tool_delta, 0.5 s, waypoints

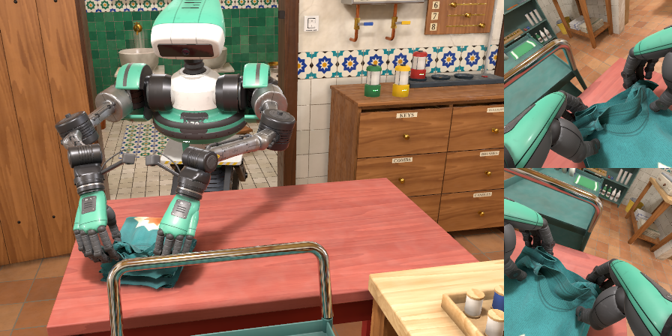R -317 570 974, 28 95 13, -1 14 -99, 33, tips 15 23 125, 21 71 126, 4 71 125, -12 71 121, -28 73 109. L -201 573 962, -24 95 19, 19 -15 97, 35, tips 14 -22 124, 21 -72 125, 4 -72 125, -13 -72 121, -28 -74 109. Base. Camera 644, -1 36 93, 100 1 0

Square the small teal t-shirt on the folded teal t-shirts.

R501507497488499497515t500493500i500508500m500507500r500507500l500508500 L501493496512499503518t500509500i500492500m500492500r501492500l500492500 B500500500
